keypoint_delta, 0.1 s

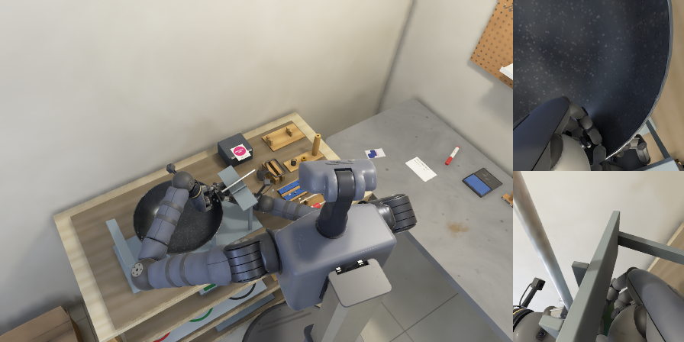R -137 1301 919, -73 -42 -54, -61 4 79, 0, tips 18 36 107, 19 53 108, 7 45 63, -10 43 56, -22 42 51. L -136 1299 913, 66 50 55, 36 -86 36, 0, tips 18 -35 106, 19 -53 107, 7 -44 68, -10 -41 60, -21 -40 55. Base. Camera 1478, 1 78 62, 100 -2 0

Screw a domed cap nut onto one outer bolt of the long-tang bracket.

R499499499503499497498500504t501504499i501495497m500500500r500500500l500500501 L501502499501501496490497512t499497498i500503499m500500500r500500500l500500500
